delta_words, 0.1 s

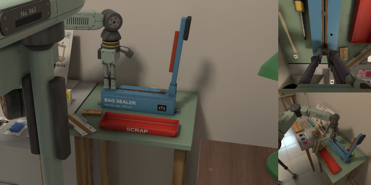R -93 551 1290, 0 100 0, -20 0 -98, 14. Base. Camera 642, 1 41 91, 100 -3 0

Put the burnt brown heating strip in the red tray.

R up 5 tipaway 0 close 14 B500500500
